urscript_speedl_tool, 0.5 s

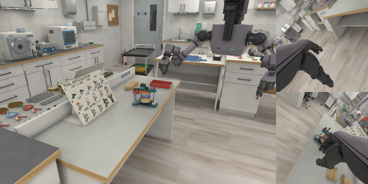R 236 438 1552, 0 100 0, -49 0 -87, 26, tips 14 26 124, 22 68 125, 5 68 125, -11 40 66, -27 38 59. L 793 436 1094, 0 100 0, 76 0 65, 96, tips 15 10 124, 26 -103 125, 5 -104 125, -11 -40 66, -27 -37 59. Base. Camera 650, 0 37 93, 100 0 0

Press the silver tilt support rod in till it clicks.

halt
